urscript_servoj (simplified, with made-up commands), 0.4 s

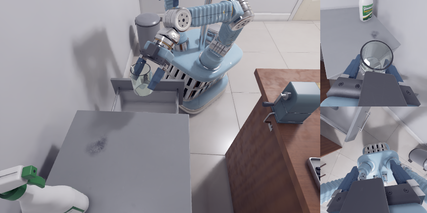R joints -53 18 4 66 -13 113 54, 312 15 506, 0 0 -100, 0 -100 0, 94. L joints 17 22 32 68 -54 47 27, 705 321 455, 80 13 -58, 15 -99 0, 70. Torso joints 153. Camera 932 699 877, -37 -48 -79, -76 65 -4
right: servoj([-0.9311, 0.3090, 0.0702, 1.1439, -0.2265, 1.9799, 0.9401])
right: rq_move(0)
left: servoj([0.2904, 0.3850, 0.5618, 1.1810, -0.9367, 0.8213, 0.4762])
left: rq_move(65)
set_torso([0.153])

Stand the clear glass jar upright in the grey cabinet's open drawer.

right: servoj([-0.9312, 0.3082, 0.0702, 1.1448, -0.2268, 1.9792, 0.9402])
left: servoj([0.2597, 0.3773, 0.6323, 1.3375, -0.8635, 0.7107, 0.3827])
left: rq_move(77)
